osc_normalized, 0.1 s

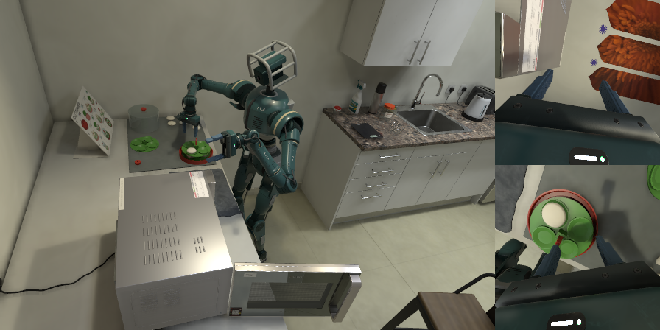R 379 -250 1052, 0 1 -100, 48 -88 -1, 68. L 560 291 1309, 100 -2 -9, 9 -2 100, 88. Base. Camera 1120 1242 2056, -51 -63 -59, -82 56 11

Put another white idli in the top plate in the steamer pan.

[-0.048, -0.144, -0.001, 0.000, 0.000, 0.000, -0.23, 0.000, 0.000, 0.000, 0.000, 0.000, 0.000, -0.60, 0.000, 0.000, 0.000]
